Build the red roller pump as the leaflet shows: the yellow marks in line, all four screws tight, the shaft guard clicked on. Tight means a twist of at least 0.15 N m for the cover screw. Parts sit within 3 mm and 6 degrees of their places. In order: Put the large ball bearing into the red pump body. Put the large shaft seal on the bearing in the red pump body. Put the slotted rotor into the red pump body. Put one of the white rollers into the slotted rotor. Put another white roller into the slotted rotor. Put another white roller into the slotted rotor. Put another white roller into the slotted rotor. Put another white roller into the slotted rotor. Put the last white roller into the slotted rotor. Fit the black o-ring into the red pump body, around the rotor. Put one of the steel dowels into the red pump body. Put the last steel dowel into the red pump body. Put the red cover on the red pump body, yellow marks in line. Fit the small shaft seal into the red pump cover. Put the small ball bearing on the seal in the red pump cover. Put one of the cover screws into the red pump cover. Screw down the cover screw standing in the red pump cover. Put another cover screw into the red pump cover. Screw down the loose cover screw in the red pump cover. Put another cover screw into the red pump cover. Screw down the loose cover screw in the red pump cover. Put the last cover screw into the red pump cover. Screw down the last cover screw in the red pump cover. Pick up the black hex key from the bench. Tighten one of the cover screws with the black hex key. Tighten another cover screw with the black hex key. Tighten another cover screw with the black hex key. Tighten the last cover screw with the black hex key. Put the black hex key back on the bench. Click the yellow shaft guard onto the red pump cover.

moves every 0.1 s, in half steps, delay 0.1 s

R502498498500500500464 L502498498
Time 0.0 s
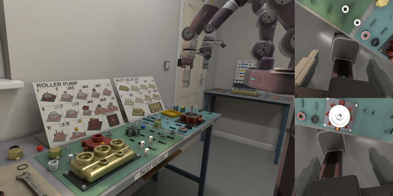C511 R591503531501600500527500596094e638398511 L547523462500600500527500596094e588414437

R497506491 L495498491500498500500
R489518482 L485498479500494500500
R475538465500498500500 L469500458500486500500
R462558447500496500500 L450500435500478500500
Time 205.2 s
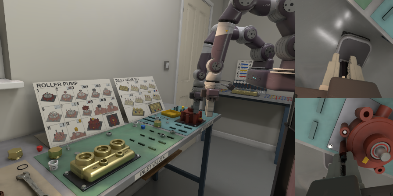C511 R579571517501600499506501600012e604448521 L576556453500600500516499599019e595431449

hold
hold
hold
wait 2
R514502500
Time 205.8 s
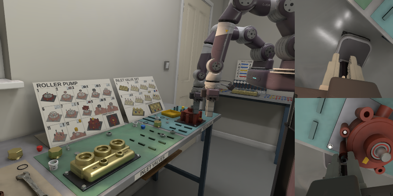C511 R579571517501600499506501600016e604448521 L576556453500600500516499599019e595431449

R524506500
R521504506
R508500513
R480498513
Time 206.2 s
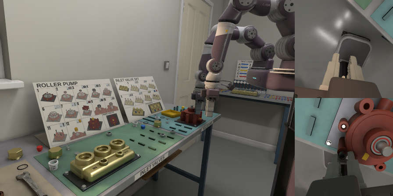C511 R583572517501600499506501600016e604448521 L576556453500600501516499599019e595431449

R456498509
R460498497
R486500485
R525500484
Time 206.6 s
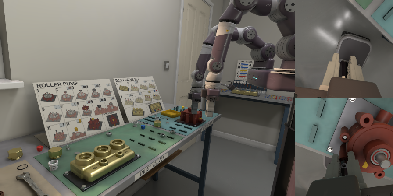C511 R577572518501600499505501600017e603450522 L576556453500600501516499599019e595431449

R550498490
R544498503
R520498516
R479498517
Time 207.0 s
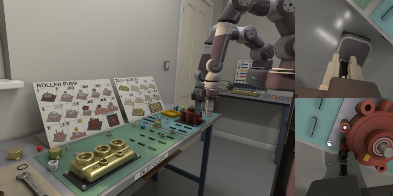C511 R583572517500600499505501600016e604448520 L576556453500600500516500599019e595431449

R454500510
R458500497
R486498485
R525498484
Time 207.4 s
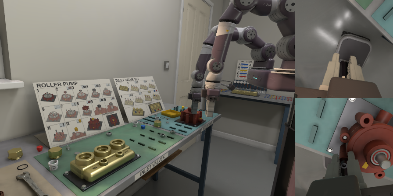C511 R576572517501600499505501600016e603450521 L576556453500600501516499599019e595431449

R550496490
R548496504
R520496516
R479498517
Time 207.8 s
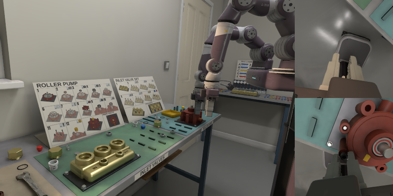C511 R583572517500600499506500600016e604448520 L576556453500600500516500599019e595431449

R452500510
R458500497
R486500485
R525498482
